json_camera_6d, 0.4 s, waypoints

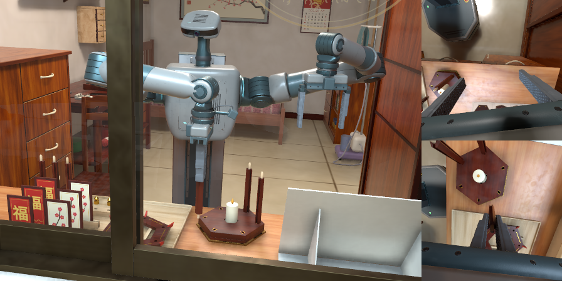R -31 105 1279, -5 95 29, -15 28 -95, 17. L 361 -53 1420, -4 96 28, 100 2 6, 128. Base. Camera 655, 4 -96 -28
{"right": {"position": [-0.031, 0.105, 1.279], "rotation": [0.988, 0.091, -0.129, -0.149, 0.282, -0.948], "gripper": 0.017}, "left": {"position": [0.361, -0.053, 1.420], "rotation": [-0.053, -0.286, 0.957, 0.998, 0.025, 0.063], "gripper": 0.128}, "base": [0.000, 0.000, 0.000]}

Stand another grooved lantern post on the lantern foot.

{"right": {"position": [0.092, 0.125, 1.249], "rotation": [0.936, -0.060, 0.346, 0.349, 0.278, -0.895], "gripper": 0.000}, "left": {"position": [0.361, -0.053, 1.420], "rotation": [-0.053, -0.286, 0.957, 0.998, 0.026, 0.063], "gripper": 0.128}, "base": [0.000, 0.000, 0.000]}
